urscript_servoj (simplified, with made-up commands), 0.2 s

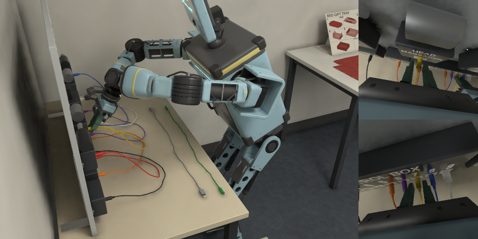R joints 114 33 -106 90 -127 58 -106, 658 -177 88, 59 -1 -81, -1 -100 0, 22. L joints 136 18 -110 84 -101 66 -110, 659 79 259, 57 0 -82, 0 -100 0, 22. Torso joints 425. Base. Camera 743 1298 1007, -29 -80 -53, -93 36 -3
right: servoj([1.9881, 0.5723, -1.8562, 1.5764, -2.2126, 1.0151, -1.8520])
right: rq_move(203)
left: servoj([2.3806, 0.3169, -1.9122, 1.4634, -1.7650, 1.1471, -1.9118])
left: rq_move(203)
set_torso([0.425])
set_base([0.000, 0.000, 0.0000])

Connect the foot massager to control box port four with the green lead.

right: servoj([2.0208, 0.6148, -1.8420, 1.7167, -2.2304, 1.1355, -1.7197])
left: servoj([2.4475, 0.3577, -1.9056, 1.6174, -1.7659, 1.2335, -1.7567])
